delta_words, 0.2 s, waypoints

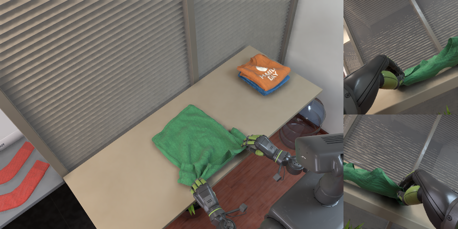R 187 1243 738, -70 58 42, -38 -80 46, 0, tips 16 47 121, 22 57 126, 3 55 124, -13 51 121, -27 52 109. L -20 1246 576, -29 57 77, 37 81 -46, 0, tips 18 -51 121, 19 -59 126, 4 -52 124, -13 -50 122, -28 -52 109. Base. Camera 1290, -9 79 60, 99 12 0

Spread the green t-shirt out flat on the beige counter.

R right 4 down 4 near 5 tipaway 0t503518491i498483493m501495498r500501500l500500500 L right 4 down 4 near 6 tipaway 0t500483490i501518493m501504498r500499500l500500500 B500500500
